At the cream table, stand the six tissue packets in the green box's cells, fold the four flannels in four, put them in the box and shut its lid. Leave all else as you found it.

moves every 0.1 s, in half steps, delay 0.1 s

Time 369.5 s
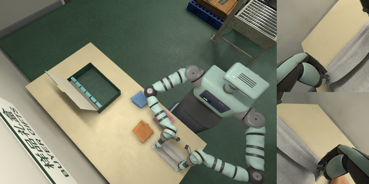C566 R558800278510599511433515427000t512535603i516547605m503546603e536748358 L594801245510599511568485572000t512465603i515452604m504453604e672730232

R515514517502500498500 L513514517
R513514515502500498500 L513514515502500498500
R512512514502500498500 L512512512
R510512512 L512512512
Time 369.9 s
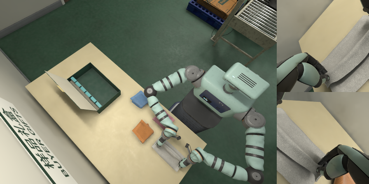C566 R561804281511599512433517428000t512535603i516547605m503546603e536750359 L597804248511599512567483572000t512465603i515452604m504453604e673732232

R508512510 L510512512
R507512507 L506514509500500498500
R503514505 L501514504
R500514502 L500512500
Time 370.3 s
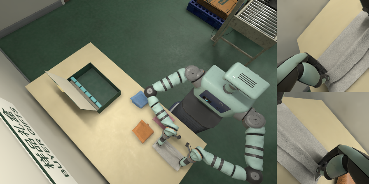C566 R562808283512598513433517428000t512535603i516547605m503546603e537752360 L598808250512598513567482572000t512465603i515452604m504453604e673734232

R500510500 L500510498
R500506500 L500508500
Rt503517493i501488495m501496499 Lt503483493i502512495m500504499
R502498502t502503499i502497499m500502501 Lt501497499i502504499m500499501
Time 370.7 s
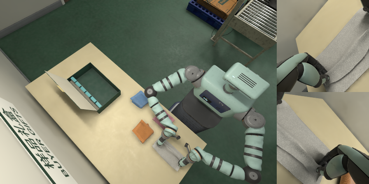C566 R562810283512598513433517428000t512534603i516547605m503546603e537754360 L598810250512598513567482572000t512465603i515452604m504453604e673736233

Rt501494501i502503500m500505501 L502496502t500506501i502497500m500496501
Rt500492501i501504500m500505501 Lt500508501i502496501
Rt500492501i500504500m500505501 Lt500508501i501496501m499496501
Ri500504501 Li501496501
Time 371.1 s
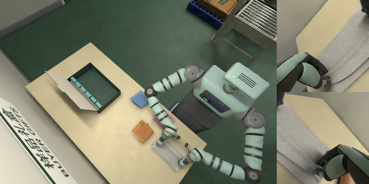C566 R562810283512598513433517428009t512529604i518550605m503551605e537754360 L598810250512598513567482572009t513471604i518450605m504449605e673736233

R502496502t500494500i500506500m500506500 Lt500506500i500493500m500494500
Rt500497500i500503500m500503500 L502496502t500502500i500496500m500497500
R504496503t500493500i500507500m500507500 L503496505t500506500i500491500m500491500
R503494505t500498500i500503500m500503500 L503494505t500502500i500495500m500496500
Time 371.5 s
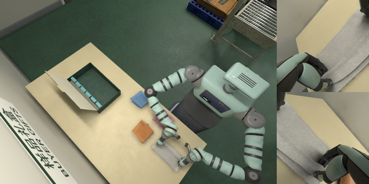C566 R562810283512598513433517428019t512523604i518555605m503555605e537754360 L598810250512598513567482572019t513476604i518445605m503445605e673736233

R503492505t500493500i500507500m500507500 L504492503t500507500i500490499m500493500
R502490502t501498500i500502500m500502500 L504490503t500503500i500495499m500498500
R502486502t501493500i500507500m500507500 L504488503t500508500i500494500m500494500
R504482503t500497500i500502500m500502500 L502482502t500503500i500500501m500498500e498486500
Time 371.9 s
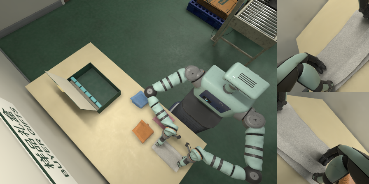C566 R563809283512599513433517428030t513518604i518561605m503561605e537754360 L599809250512598513567482572032t513482604i518436605m503439605e673736232

R504478503t500492500i500507500m500507500 L502476502t500508500i500496501m500493500e496480499
R502472502t500498500i500502500m500502500 L502472502t500503500i500500501m500498500
R500472502t500493500i500507500m500507500 L500474502t500507500i500494500m500493500
R498476500 L498474500t500505500
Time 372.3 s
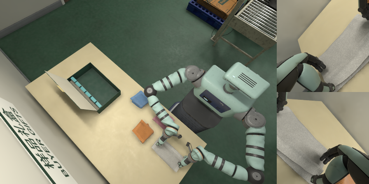C566 R563804284512599513433517428041t513513604i518566605m503566605e536751360 L599804250512598513567482572042t512488605i518433606m503433605e673732232

R500484500t500495500 L500484500t500505500
hold
hold
hold
R502496500500494500500 L498496500500506502500
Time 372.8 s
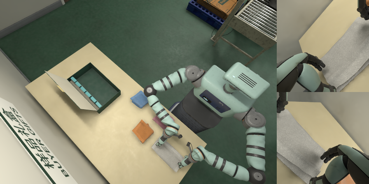C566 R563802283512598513433517428051t512508604i518571605m503571605e536749360 L598802250512598513567482572052t512493605i518429606m503429605e673730232

R504496501498486500500t500499500i500501500m500501500 L494494499499514504500i500499500m500499500
R506496501498478502500 L491494496497522504500
R508494500496472501500 L489494496497526504500
R508492500496470501500 L486492497499530504500
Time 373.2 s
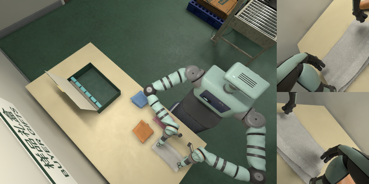C566 R563802283510599513441516421052t512507604i518572605m503572605e535749361 L597802249512599511574484565053t512493605i518428606m503428605e675730232

R508492500496470501500 L486492497499530506500t500501500m500499500
R508494500496470499500 L487492495497530506500
R508494500496470499500t500499500i500501500m500501500 L489492496497530506500i500499500
R508494501496470501500 L489492496497530506500
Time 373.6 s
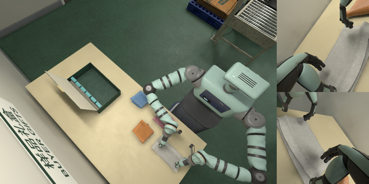C566 R565801283506599512460514409053t512507604i518572605m503572605e534750364 L594801248510599507588488547054t512494605i518428606m503427605e676731231

R510494502496470501500 L487494495497530506500t500501500
R510494500496470501500 L487494495499530506500
R508494500496472501500 L487494495499530504500m500499500
R506494499496472501500 L486494497497530504500
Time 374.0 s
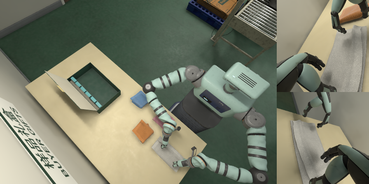C566 R566800282503599510483510402054t512506604i518573605m503573605e534750366 L590800247508600503596492525055t512494605i518427606m503427605e678731231

R508494501496470499500t500499500i500501500m500501500 L486494499497530506500
R508494501496470499500 L481496503499530504500
R508494500496470501500 L478498506502530502500
R511496494496470501500 L476498508502530502500
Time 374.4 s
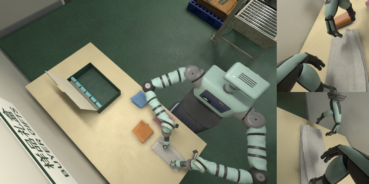C566 R568799282500600507505507400055t512506604i518573605m503573605e533749368 L587799246505600500600495502055t512495605i518427606m503426605e676731231

R516498489496470499500 L476500510499530504500
R519498485498470498500 L478500508499530504500
R520500481498470498500 L478500508502530502500
R518500481496470499500 L476500508502530502500
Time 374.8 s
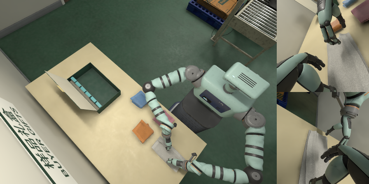C566 R571799279499600505528505404055t512505604i518573605m503573605e534749366 L581800248503600500598497479055t512495605i518427606m503426605e671733232

R520500481496470499500 L476500508500532502500
R520500481496470499500 L476498508500532502500
R520500481498470498500 L478500508500530502500
R520500481498470498500 L478500510499530504500
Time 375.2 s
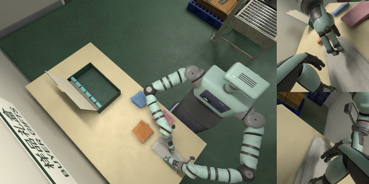C566 R575800274499600502549502413056t512505604i518573605m503573605e536750361 L575800249502600501590498457055t512495605i518427606m503426605e665738235

R519502483496470499500 L478502510499528504500
R517508485498474500500 L480508508500524502500
R517514487498480500500 L482512511500520500500
R514520488498486500500 L486518512500514500500
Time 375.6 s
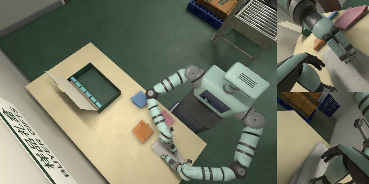C566 R579802270500600501569500427056t512505604i518573605m503573605e540753353 L570802251500600501578500437055t512495605i518427606m503426605e656744240

R512522492500492500500 L490522512500510502500
R509520496500494500500 L494522509500506502500
R506518499 L499518504
R504516501 L502514502e489504506
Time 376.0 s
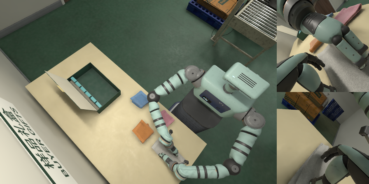C566 R581807268501600501573500432056t512505604i518573605m503573605e542755351 L567807252500600501573501432055t512495605i518427606m503426605e653747243

R502510502 L502508502498500500500
L502502502
R500498502
hold
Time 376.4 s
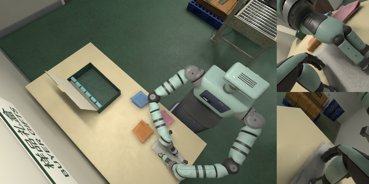C566 R581810268501600501573500432056t512505604i518573605m503573605e543757351 L567810253500600500573500432055t512495605i518427606m503426605e652747243

R502498502
hold
R502500502 L502498502
R502502502 L502500502
R502502500 L502502502
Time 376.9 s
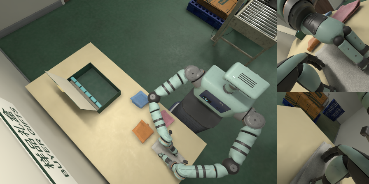C566 R581810268501600501573500432056t512505604i518573605m503573605e543757351 L567810253500600500573500432055t512495605i518427606m503426605e652747243

R502502500
R502502502 L502498500
Rt500502500i500498500m500498500 L502500500t500498500i500502500m500502500
R502500502t500506500i499496500 L502502502t501494500i500503500
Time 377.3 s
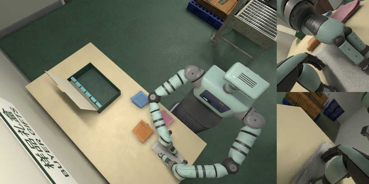C566 R581811268501600500573500432056t512505604i518573605m503573605e544758351 L567811252500600500573500432055t512495605i518427606m503426605e652748243

R502502502t501511500i499492500m500496500 L502502502t501487500i500507500m500504500
Rt501514499i499491500m500495500 L502502502t501483498i499510499m500506499
Rt501510499i500493500 L502502502t500488499m500506500
R500502502i500495500m500496500 Lt500494499i500506499m500506500
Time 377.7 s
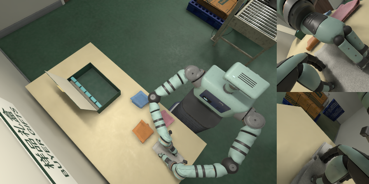C566 R581811268501600500573500432037t513517604i517565605m503568605e544758351 L567812253500600500573500432034t513480604i517436605m503433604e652749244

Rt500501500i500496500m500496500 L502500500t500499500m500504500
R502502500i500497500 L502502500t500501500i500502500m500503500
Lm500502500
Rt500499500 L502502500t499502500
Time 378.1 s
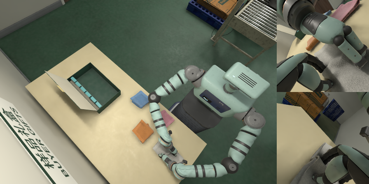C566 R581812268501600500573500432034t513518604i517563605m503565605e544758351 L567812253500600500573500432030t514480604i518438605m503436605e652749244

R500504502m500499500 L502504500
Lt499502501
Li500500501
Rt500497501i500501500m500500501 Lt500504501i500498501m500499501
Rt500494501i500504500m500503501 Lt499507501i500495501m500496501
Rt500493500i500506500m500504500 Lt499509500i500493500m500494500
Rt500493500i501507500m501505500 Lt499509500i500493500
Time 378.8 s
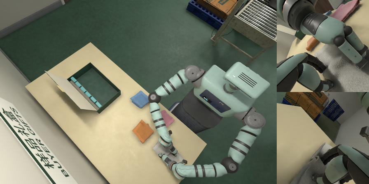C566 R581812267501600500573500432035t513516604i517563605m503565605e544759351 L567812253500600500573500432033t513482604i517438605m503436605e652749244

Rt500493500i501506500 Lt500508500i501494500m500496500
Ri501505500m501504500 Lt500507500i501495500
Rt500495500i500504500 Lt500506500m500499500
Rt500500501i500500501m500499500 Lt500501500i500500501m500502500
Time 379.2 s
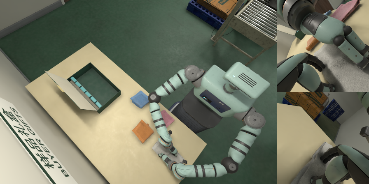C566 R581812268501600500573500432046t513510604i518569605m504569605e544759351 L567812253500600500573500432046t513490604i518432605m503431605e652749244

Rt500506500i500497500 Lt500494500i500503500
Rt501513499i500492500m500496500 Lt500488500i500507500m500503500
Rt501519497i499488498m500494499 Lt501483498i500510499m500504499
Rt502522495i499485498m500492499 L502502500t501481497i499512499m500505499
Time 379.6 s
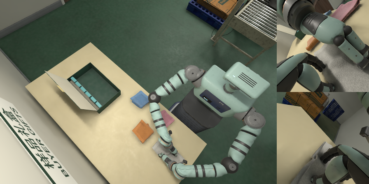C566 R581812268501600500573500432039t513515604i518566605m504568605e544759351 L567812253500600500573500432040t513486604i518434605m503433605e652749244

Rt501517496i499487498m500493499 Lt501484496i499511498m500506499
Rt500507499i500493499m500495500 Lt500492499m500505500
Rt500500501i500497500 L504502501t500498500i500504500m500504500
Rt500498501i500499500 L504502501t500501501i500502500
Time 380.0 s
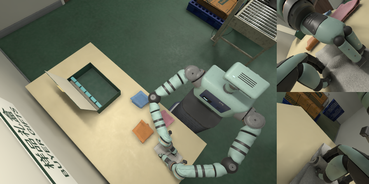C566 R581812267501600500573500432015t513530602i517555604m504560604e544759351 L567812253500600500573500432018t514472602i517443604m503439604e652749244

R501504504t500496502i500500501m500499501 Lt500502501
Rt499491502i501502501 Lt500500501i500502500m500502500
Rt500496502m500501501 L502504500t500499500i500503500m500502500
R500504502t500503500i500499500m500499500 Lt500496499i500504500m500503500
R500504502t501510498i500495499m500498500 Lt500489496i500509498m500505499
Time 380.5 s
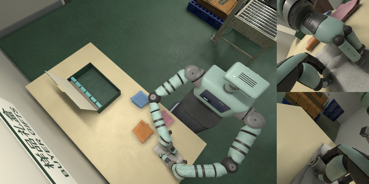C566 R581812268501600500573499432019t513525603i518556605m504559604e544759351 L567812253500600500573500432018t514473603i517444604m503441604e652749244

Rt502517494i500490497m500495498 Lt501485495i500511497m500506499
Rt503522491i500485495m500492498 Lt502479491i500515495m500508497
Rt503520491i499486495m500493498
Rm500494499 Lt502480491i499515495m501507498
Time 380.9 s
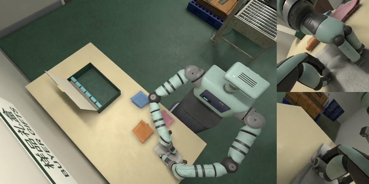C566 R581812268501600500573500432007t513534602i518552604m504555603e544759351 L567812253500600500573500432010t514469602i518447604m503447604e652749244

Rt503519491i499487495m500494498 L504502501i499516495
R500504502i500486495 Lt502480491
Rm500493498 Lt502479491i499517494m500506498
Rt503519491 Lt502478490m500507498
Rt503520491i499486495 Li499517494
L502504498t502478490i500518494
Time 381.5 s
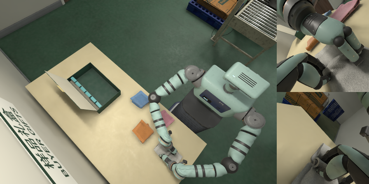C566 R581812267501600500573500432006t513534602i518551604m503554604e544759351 L567812253500600500573500432007t514468603i517447604m503449604e652749244

R502506502i499485494 Li500516494m501505498
Rt503521490m501493498 Lt501481491
Lt501480490i498517493m500504498
R499504504 L504504501
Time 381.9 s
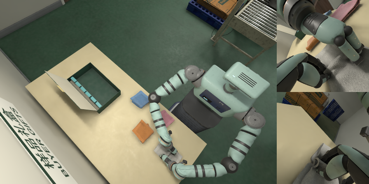C566 R581812267501600500573499432006t513534602i518551604m504553604e544759351 L567812253500600500573500432000t515464602i518450604m504453603e652749244

Rm500493498 Lm500505498
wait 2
R502500502m500492497 L502500498i500518493
R502494502 L502494498t502480490
R502488502502500502500i499484494 L502486500
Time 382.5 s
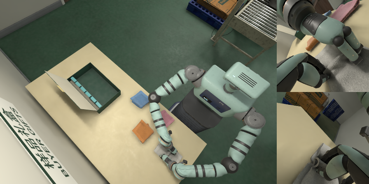C566 R581812268501600500573500432006t513534602i518551604m504553604e544759351 L567812253500600500573500432000t514464602i517450605m504454603e652749244

R502480502 L504478501m500505498
R504474503 L506474503t501479489i499518492
R504474501t502522489 L506474503
R504474499 L506472499t501479489i498519492
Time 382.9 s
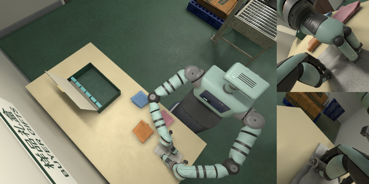C566 R581809268500600501573501432005t514533603i520550604m504553604e543756351 L567809253500600500573500432000t515464602i519450605m503456603e653747243

R507472497 L507470497
R511468496 L511468496
R513468494 L515468497
R511472494 L513474496
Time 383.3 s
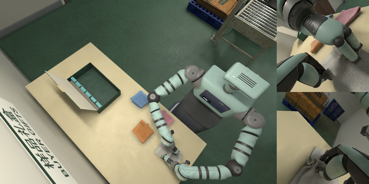C566 R582803267500600501573501432005t514533603i520550604m504553604e542753350 L569803252500600500573500432000t509461601i513450605m503457602e655744240

R509480496 L509480498
R504490499 L506488499m501502499
R502494502
R502496502
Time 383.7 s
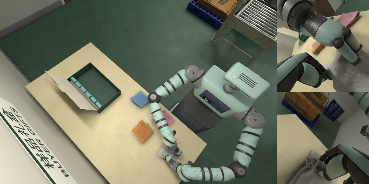C566 R584799265500600501573501432005t514533603i520550604m504553604e542751348 L571799251500600500573500432000t509461601i514450605m503457602e657741239

hold
hold
hold
R504490499 L504490501
R509484498 L509482498
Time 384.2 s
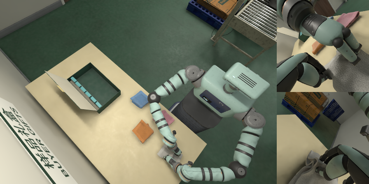C566 R584799265500600501573501432005t514533603i520550604m504553604e542751348 L571798251500600500573500432000t510461601i515450605m504457602e658741239

R515476495 L516474493
R520468492 L520468492
R520464490 L520464490
R523464488 L521464488
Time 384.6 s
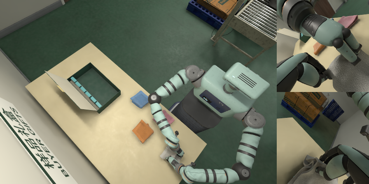C566 R588792263500600501573501432005t514533603i520550604m504553604e543747345 L575792248500600500573500432000t510461601i515450605m504457602e662738236

R523468488 L521468488e514478490
R523472486 L523472488
R523476484 L525476486
R525480484 L526478482
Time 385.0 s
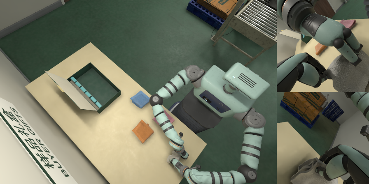C566 R592787260500600501573501432005t514533603i520550604m504553604e545744341 L579787245500600500573500432000t510461601i515450605m504457602e665734234

R528482483 L526482482
R526484482 L526482482
R521486488 L521486488
R514488492 L514490492
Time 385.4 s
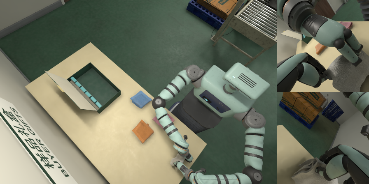C566 R598784255500600501573501432005t514533603i520550604m504553604e548742336 L584783241500600500573500432000t510461601i515450605m504457602e671732232

L507492497
R502496502
hold
hold
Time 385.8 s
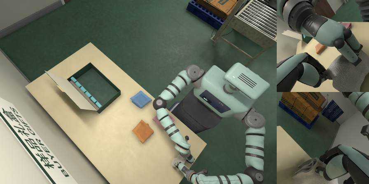C566 R599783254500600501573501432005t514533603i520550604m504553604e550741334 L585782240500600500573500432000t510461601i515450605m504457602e672731232

hold
hold
R499496504
hold
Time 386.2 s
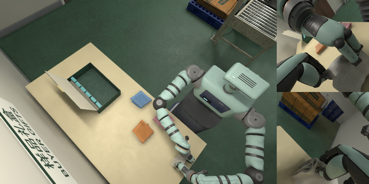C566 R599783254500600501573501432005t514533603i520550604m504553604e550741334 L585782240500600500573500432000t510461601i515450605m504457602e672731232

hold
hold
hold
hold
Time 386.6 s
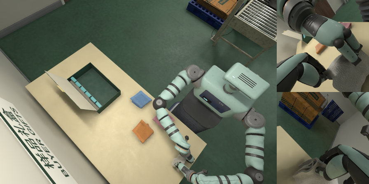C566 R599783254500600501573501432005t514533603i520550604m504553604e549741334 L585782240500600500573500432000t510461601i515450605m504457602e672731232

hold
hold
hold
hold
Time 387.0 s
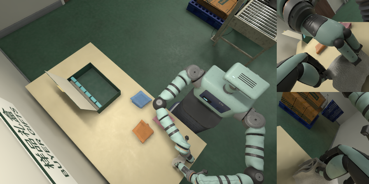C566 R599783254500600501573501432005t514533603i520550604m504553604e549741334 L585782240500600500573500432000t510461601i515450605m504457602e672731232

hold
hold
R497502506498500498500 L499502506496500497500
R494508509496500497500 L494508509495500495500
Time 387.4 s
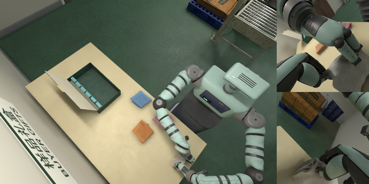C566 R599783254500600501573501432005t514533603i520550604m504553604e549741334 L585783240500600500573500432000t510461601i515450605m504457602e672731232

R489514514493500495500 L490514512493500493500
R487518516491500492500 L487518514493500493500
R484516517494500491500 L484516517493500493500
R484514517493500493500m500492497 L484512519493500493500
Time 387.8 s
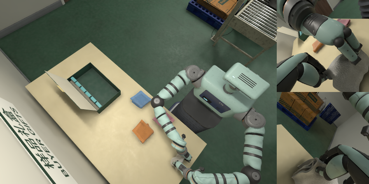C566 R596787257505600495573493432005t514534603i520550605m504553604e546747340 L583787242506600495573492432000t510461601i515450605m504457602e667732233

R482510519493500495500 L484508519493500495500
R482506521495498495500t502522489 L482508519493500495500
R482506521495498495500 L482506519495500495500
R482508519497500495500 L482506521495500495500
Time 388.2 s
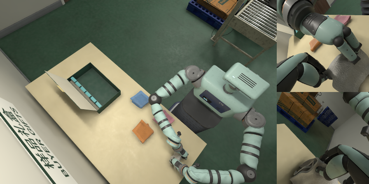C566 R593789260509599491573487433005t514534603i520550605m503553605e544751345 L579789246511599491572486433000t510461601i515450605m504457602e662731235

R480506519497500495500i496484493 L482506521494500497500
R482504519497500495500 L482504519496500497500
R482506519497500495500 L482504519496500497500
R482506519i500483493 L482506519
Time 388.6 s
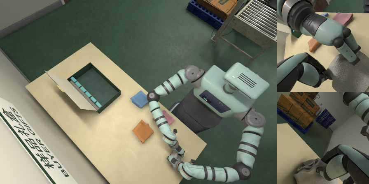C566 R588792265513598488572483433005t512534602i516551605m503552604e541755353 L574791250514598487572481433000t510461601i515450605m504457602e655732238

R482504521 L482506521498500498500
R482504519498500498500 L482506519
R482506519 L482506519498500500500e475500516
R482506519498500500500 L484504519498500500500
